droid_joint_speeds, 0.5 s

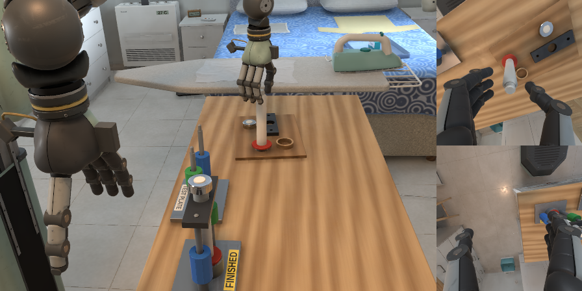R joints -12 128 14 112 -73 33 36, 434 -440 1161, 0 0 -100, 0 100 0, 126, tips 0 -75 145, 23 74 147, 0 74 147, -23 74 147. L joints 121 39 -130 96 -68 21 27, 565 283 1045, 1 0 -100, 44 90 0, 56, tips 0 38 145, 23 -36 147, 0 -36 147, -23 -36 147. Torso joints 790. Base. Camera 699 -846 1494, -20 86 -47, 98 19 -6

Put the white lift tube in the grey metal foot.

[0.00, 0.00, 0.00, 0.00, 0.00, 0.00, 0.00, 0.00, 0.000, 0.000, 0.000, 0.000, 0.000, 0.000, 0.000, 0.000, 0.000, 0.000, 0.000, 0.000, -0.04, 0.01, 0.00, 0.01, 0.03, -0.05, 0.01, 0.84, 0.000, -0.025, 0.000, 0.000, 0.027, 0.000, 0.000, 0.027, 0.000, 0.000, 0.024, 0.000, 0.000, 0.000, 0.000, 0.000]
